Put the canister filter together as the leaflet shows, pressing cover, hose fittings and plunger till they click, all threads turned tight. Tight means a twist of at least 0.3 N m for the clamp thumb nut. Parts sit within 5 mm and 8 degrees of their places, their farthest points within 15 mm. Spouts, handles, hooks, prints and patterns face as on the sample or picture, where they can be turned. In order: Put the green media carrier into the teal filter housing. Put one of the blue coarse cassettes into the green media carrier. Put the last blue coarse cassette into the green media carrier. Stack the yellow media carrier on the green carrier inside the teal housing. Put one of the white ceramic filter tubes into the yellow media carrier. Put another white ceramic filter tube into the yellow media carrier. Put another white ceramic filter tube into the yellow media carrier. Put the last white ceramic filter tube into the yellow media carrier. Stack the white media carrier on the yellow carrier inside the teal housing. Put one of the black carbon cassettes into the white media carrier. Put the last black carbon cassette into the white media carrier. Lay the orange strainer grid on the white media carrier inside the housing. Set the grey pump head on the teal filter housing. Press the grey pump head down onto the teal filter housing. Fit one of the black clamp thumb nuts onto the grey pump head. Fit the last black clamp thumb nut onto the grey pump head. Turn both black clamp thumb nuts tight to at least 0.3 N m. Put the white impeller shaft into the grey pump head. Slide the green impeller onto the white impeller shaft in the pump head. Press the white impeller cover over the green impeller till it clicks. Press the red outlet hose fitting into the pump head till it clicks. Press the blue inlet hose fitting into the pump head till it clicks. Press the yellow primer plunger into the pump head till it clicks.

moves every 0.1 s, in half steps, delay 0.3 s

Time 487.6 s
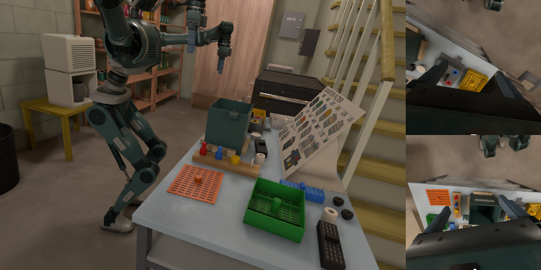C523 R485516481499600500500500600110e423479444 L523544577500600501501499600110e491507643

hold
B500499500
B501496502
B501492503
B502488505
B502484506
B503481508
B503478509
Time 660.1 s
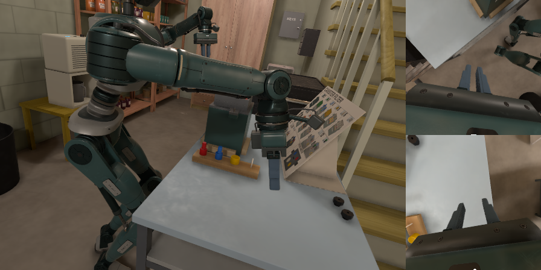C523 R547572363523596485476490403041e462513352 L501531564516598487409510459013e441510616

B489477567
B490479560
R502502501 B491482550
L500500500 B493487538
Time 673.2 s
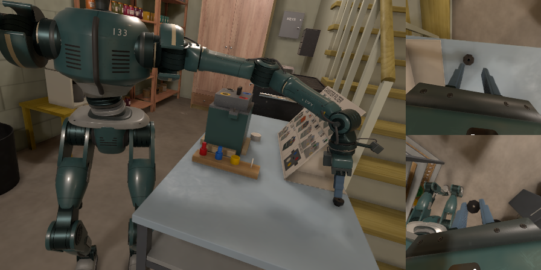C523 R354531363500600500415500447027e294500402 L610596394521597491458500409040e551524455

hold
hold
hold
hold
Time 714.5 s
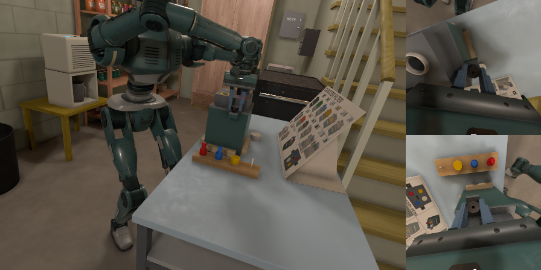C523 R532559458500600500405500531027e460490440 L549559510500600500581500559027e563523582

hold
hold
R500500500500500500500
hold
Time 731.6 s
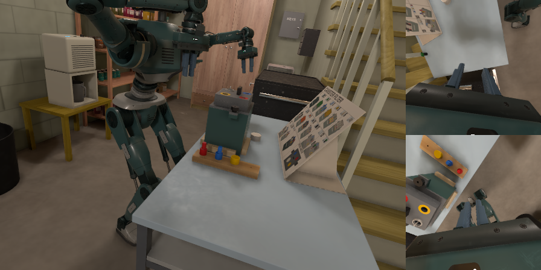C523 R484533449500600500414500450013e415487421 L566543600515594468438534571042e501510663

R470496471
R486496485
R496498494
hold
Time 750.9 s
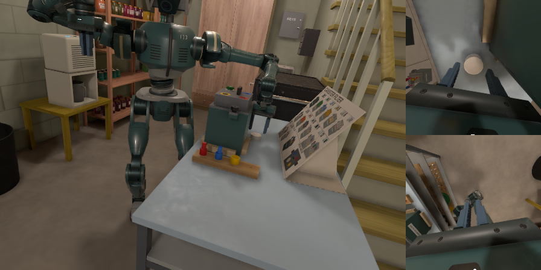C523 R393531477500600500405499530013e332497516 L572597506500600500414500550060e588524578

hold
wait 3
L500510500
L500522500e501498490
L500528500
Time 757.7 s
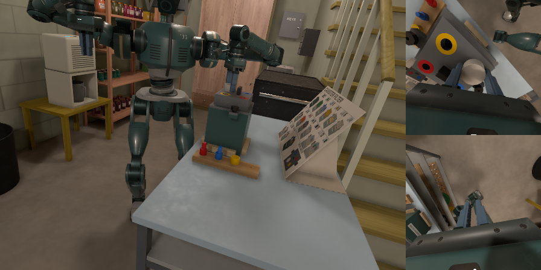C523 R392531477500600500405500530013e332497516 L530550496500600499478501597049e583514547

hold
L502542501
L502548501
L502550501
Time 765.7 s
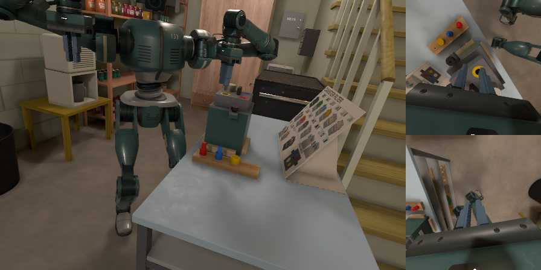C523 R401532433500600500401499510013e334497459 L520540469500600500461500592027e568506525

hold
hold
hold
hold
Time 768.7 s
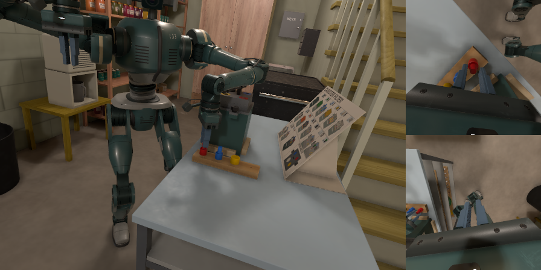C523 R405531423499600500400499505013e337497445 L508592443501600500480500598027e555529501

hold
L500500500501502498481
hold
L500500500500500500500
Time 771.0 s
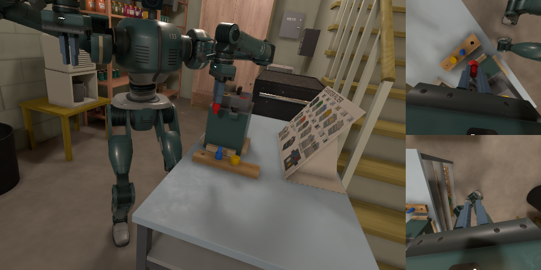C523 R405531423499600500400499505013e337497445 L515549449501600499468501595015e560510508

L571482563502490501500
L569498558502492501500
L553506544
L534506529501498498500
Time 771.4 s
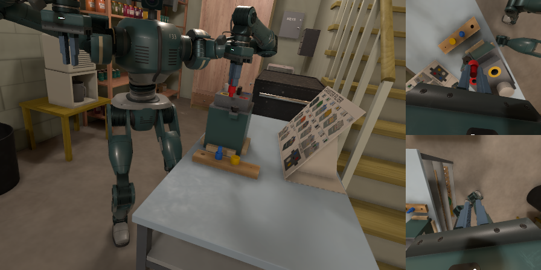C523 R405531423500600500400500505013e337498445 L528537461501600500458501591015e566502523

L517504512501498498500
hold
L500500500
hold
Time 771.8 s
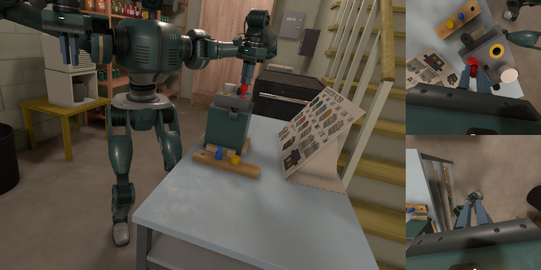C523 R405531423499600500400499505013e337498445 L540537471501600500455500589015e570505536

L500502500
L500510500
L500518500
L500522500
L500522500
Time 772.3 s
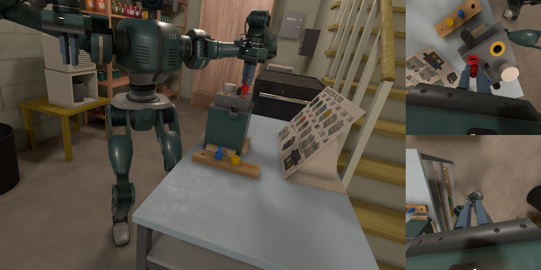C523 R405531423499600500400499505013e337498445 L541537472501600500454500589015e570506537

L500522500
L500520500
L500512500
hold
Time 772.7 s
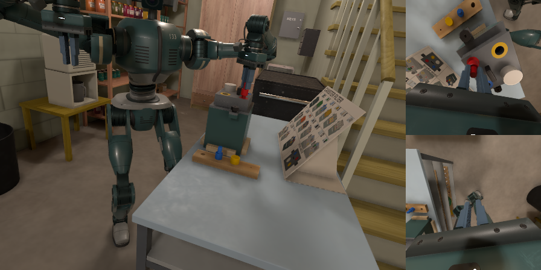C523 R405531423499600500400499505013e337498445 L541542472501600501454500589015e570507538

hold
L500518500
L500530500
L500538500
L502544501
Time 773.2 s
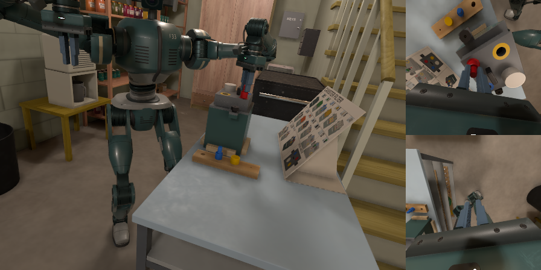C523 R405531423500600500400500505013e337497445 L541544472501600500454500589015e570508538

L499544502
hold
hold
L500526500
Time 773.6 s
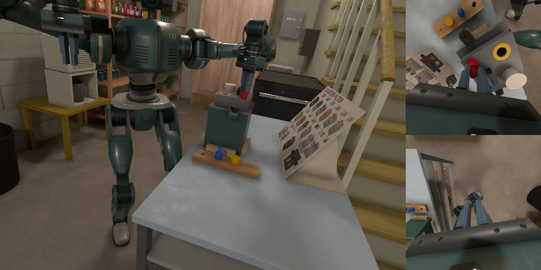C523 R404531423500600500400500505013e337497445 L541544471502600499454501589016e571509538

L500508500
L500500500
L500496500e499490502
hold
hold
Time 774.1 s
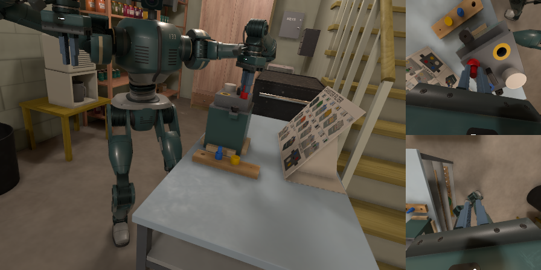C523 R405532423499600500400499505013e337498445 L541544471501600500454500589015e570509538

hold
L500496500500500500510
L500496500500500500507
hold
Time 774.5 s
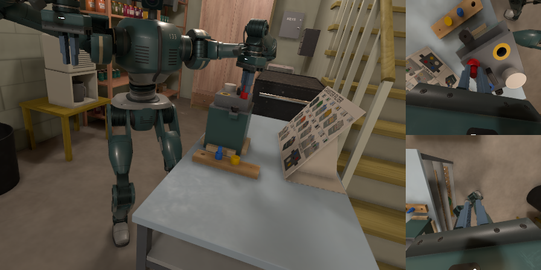C523 R405531423499600500400499505013e337497445 L541544471501600500454500589015e570508538

hold
hold
hold
hold
R513514494500500500514 L499480502
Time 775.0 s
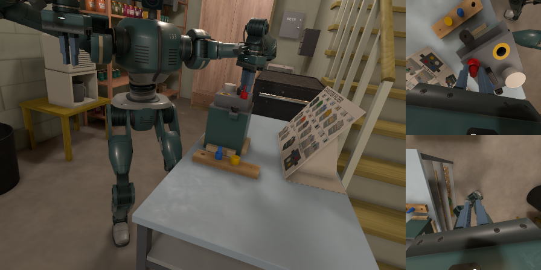C523 R405531423499600500400499505013e337497445 L541543471501600500454500589022e570508538

R528530486 L499458504
R544550477 L502456513496500501500
R555564470 L504464531490500503500
R562572469 L507470553480500508500
R562574467498502499500 L509476567471500509500
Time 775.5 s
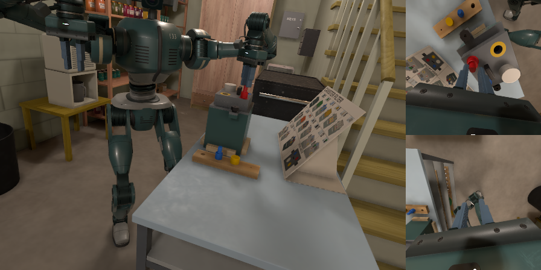C523 R409536421499600500400499505027e338497443 L541538472501600500454500589022e570506538

R562576467e558496461 L509484558477500507500
R562576469e562498462 L507490541488500504500
R560572468 L504496518
R555564470501502498500 L501498504499500502500
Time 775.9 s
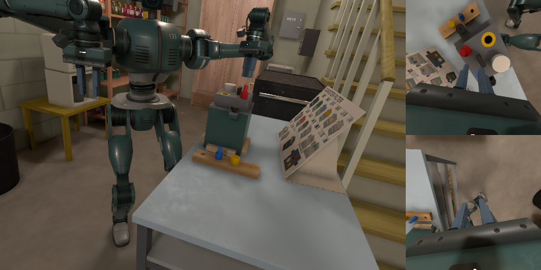C523 R422551414499600500400499506027e349495435 L543532484496599484454513588022e571508554

R539548478 L500500500
R526532486
R513516492
R505504498498500499500
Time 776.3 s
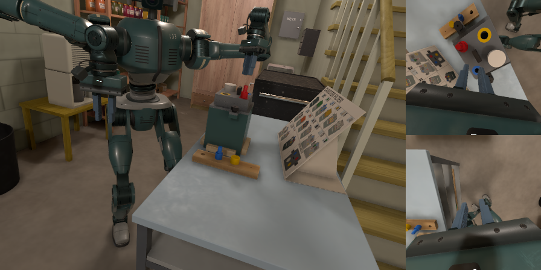C523 R434566407499600501400499507027e362496427 L543531488494598480453515587022e570510562

hold
hold
hold
B499502507
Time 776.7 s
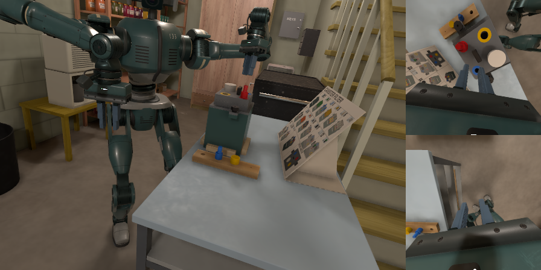C523 R437569406500600500400500507027e366498425 L543531488494598480453515587022e570510562

B498504520
B496506535
B495508548
B494510559
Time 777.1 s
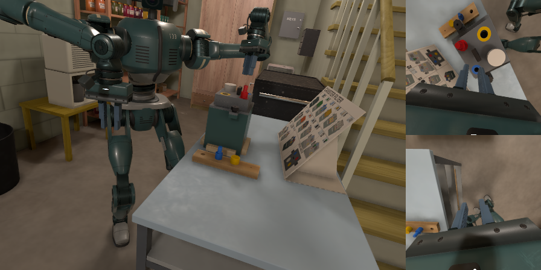C523 R439569406500600500400500505027e367498425 L544531489494598480452515587022e570510564

B493511566
R500500500 B493511571
B493512573
B493512571
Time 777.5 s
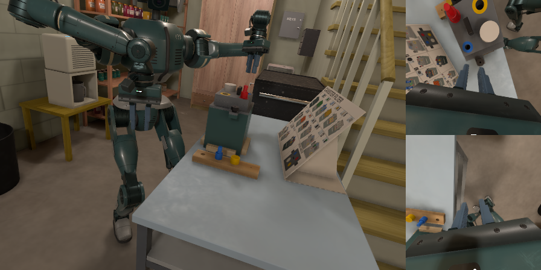C523 R461569412500600500401500490027e385498420 L552531510497598480439515578022e566510585

B493511566
B494509559
B495508550
B496506538
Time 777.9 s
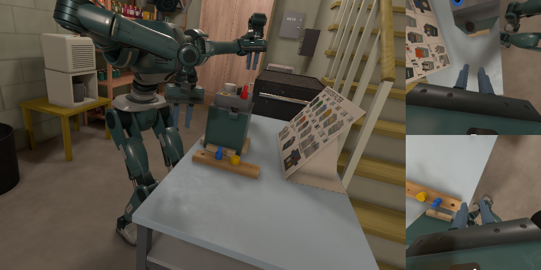C523 R490569425500600500405500468027e414498416 L557531541502598479424515563022e555510617

B498504524
hold
hold
hold
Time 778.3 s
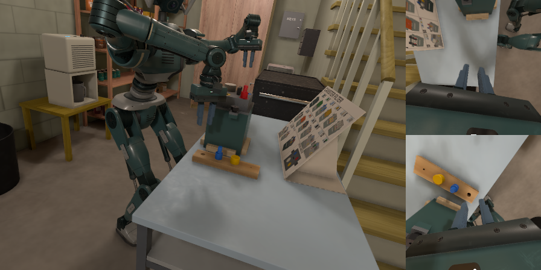C523 R506569437500600500410500456027e434498418 L556531561505598480416515552022e542510638

hold
hold
hold
hold
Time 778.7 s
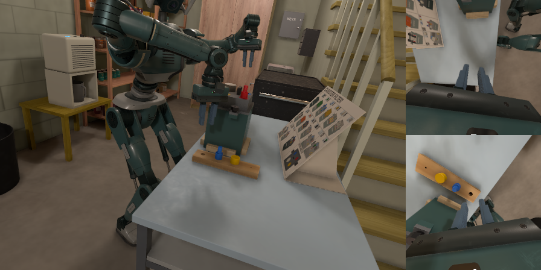C523 R506569437500600500411500455027e436498418 L556531562505598480415515551022e541510640

R507510498
R515524499
R530544500
R542558500
R551558505
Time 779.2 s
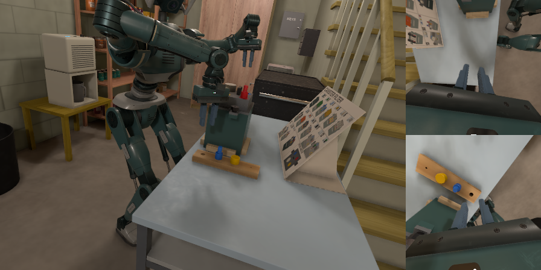C523 R508571437500600500411500455027e437498418 L556531562505598480415515551022e541510640

R552548508
R540534506
R526520505501502498500
R512508502
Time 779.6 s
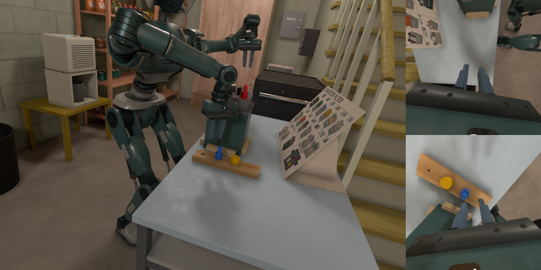C523 R517582438499600500411500455027e447503419 L556531562505598480415515551022e541510640

R504502501
hold
hold
R500512500
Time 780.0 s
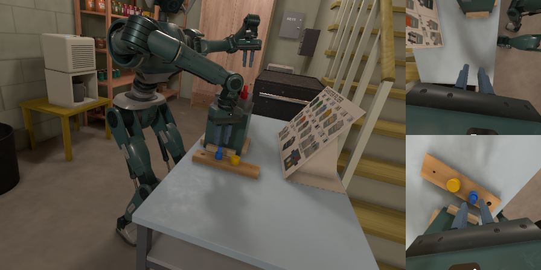C523 R522586439500600501410500456027e453506421 L556531562505598480415515551022e541510640

R501524498
R501530498
R500528500
R499526502
R500520500
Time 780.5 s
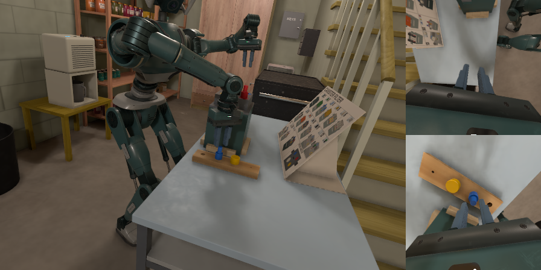C523 R522589439500600501410500456027e454507421 L556531562505598480415515551022e541510640

hold
hold
R500500500498500499480
hold
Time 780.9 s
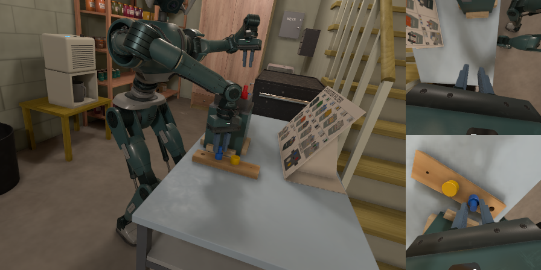C523 R522594439500600501410500456027e455510422 L556531562505598480415515551022e541510640

hold
hold
hold
hold
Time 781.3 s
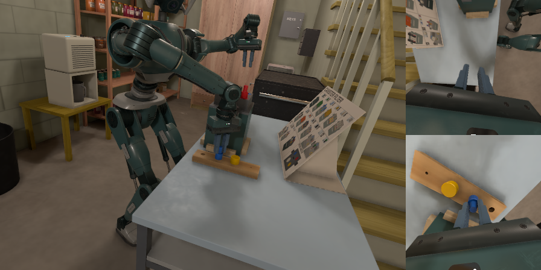C523 R522595439500600500410500456016e455510422 L556531562505598480415515551022e541510640

R500482500
R500462500
R500436500e491464501
R504414501
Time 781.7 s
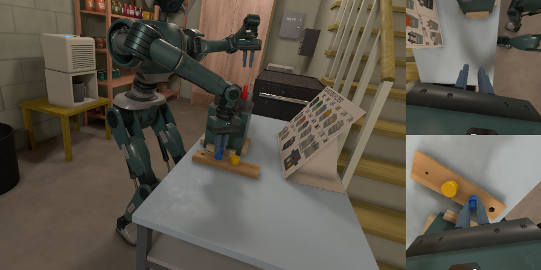C523 R522594439500600500410500456015e455510422 L556531562505598480415515551022e541510640

R508400503
R513396506
R524396510501498503500
R535400516499494502500
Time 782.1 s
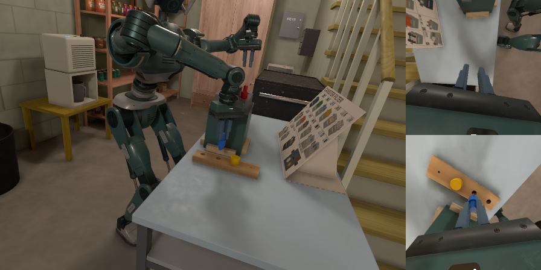C523 R523579439501600500410500456015e453503422 L556531562505598480415515551022e541510640

R548408521500492500500
R558418527500490500500
R573432534500486500500
R581446541500484500500
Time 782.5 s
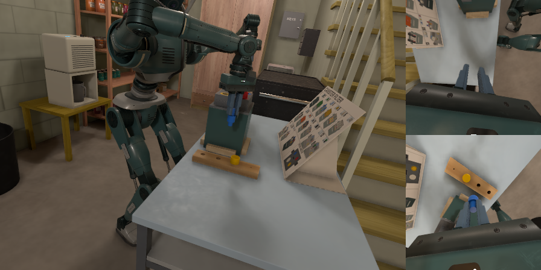C523 R529556442500600500412500453015e455494425 L556531562505598480415515551022e541510640

R578456557498484499500
R566462572498484499500
R544468587499486497500e546484563
R522476596501486498500e529480550
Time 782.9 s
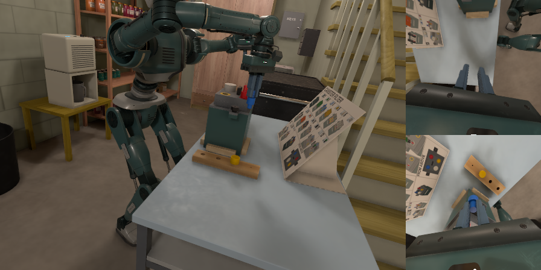C523 R545542450499600500417499444015e469490436 L556531562505598480415515551022e541510640

R500484604500488500500
R485492605500490500500
R478498600
R479504590
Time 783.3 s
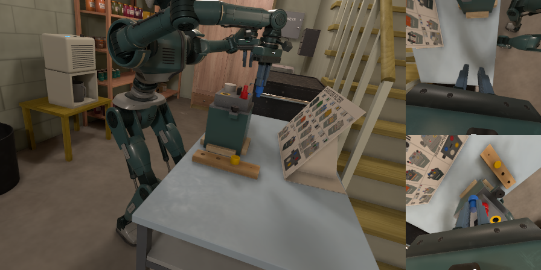C523 R553536469500600499424499435015e480487450 L556531562505598480415515551022e541510640

R485510569
R492514542
R496510518502498501500
hold
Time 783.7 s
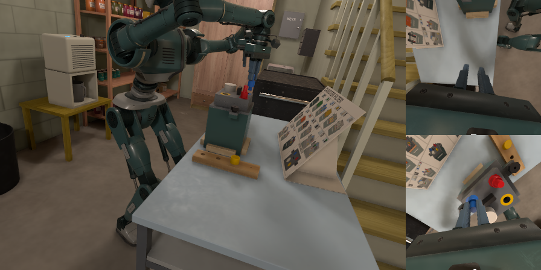C523 R548536490500600499426499433015e482483455 L556531562505598480415515551022e541510640

R500502500
hold
hold
R500508500
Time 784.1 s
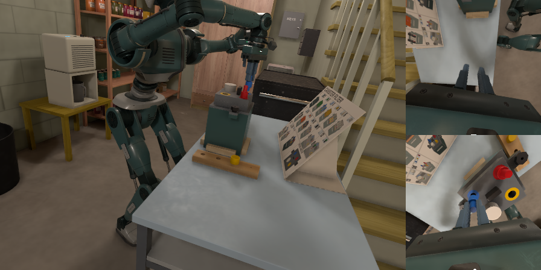C523 R548538494500600499426500432015e483484457 L556531562505598480415515551022e541510640

R500518500
R501524498502500501500
R501522498
R500522500
R500520500
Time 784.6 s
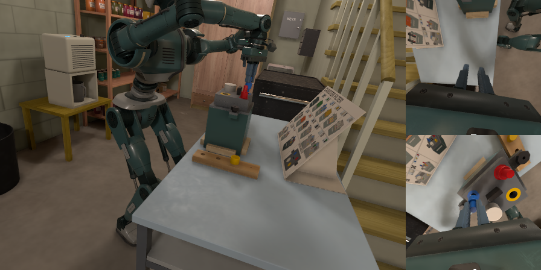C523 R548540494500600499426499432015e483484456 L556531562505598480415515551022e541510640

R500512500
hold
hold
R500518500
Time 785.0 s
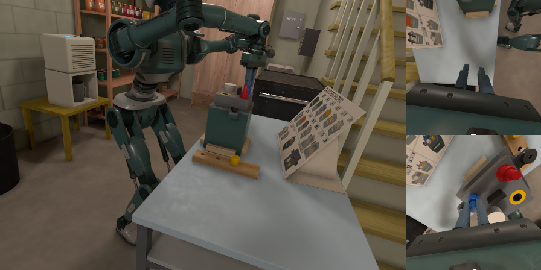C523 R548544494500600500426500432015e483486455 L556531562505598480415515551022e541510640

R500530500
R500540500
R500548500
R500544500
hold
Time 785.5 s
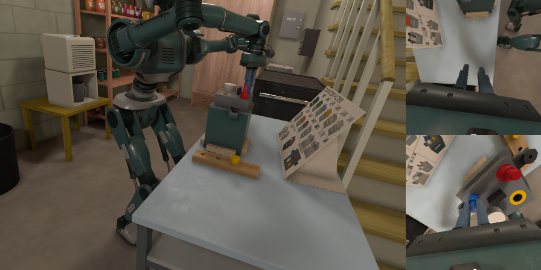C523 R548544494501600500426501432015e483487455 L556531562505598480415515551022e541510640

hold
R500524500
R500508500
R500500500
R500496500500500500500
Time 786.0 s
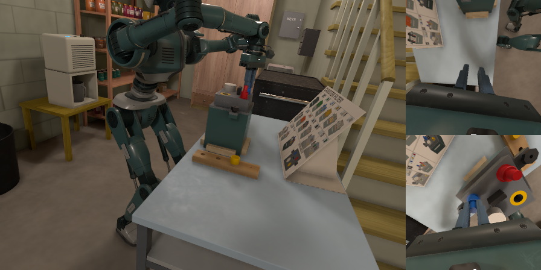C523 R548545494501600500426501432016e483487455 L556531562505598480415515551022e541510640

hold
hold
R500494500500500500510
R500494500500500500507
R500496500
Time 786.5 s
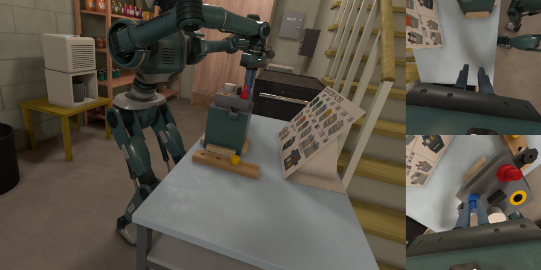C523 R548545494499600500426500432015e483487455 L556531562505598480415515551022e541510640

hold
hold
hold
R500484500
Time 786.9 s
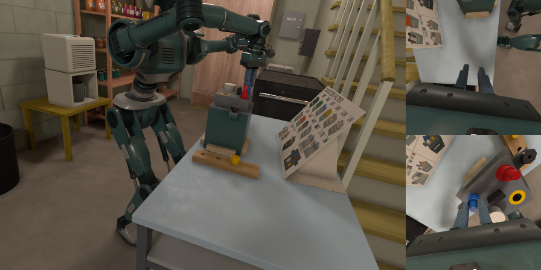C523 R548544494500600500426500432022e483487455 L556531562505598480415515551022e541510640

R499466497
R498460489
R493464470
R489470441500504500500
R481480413500508500522
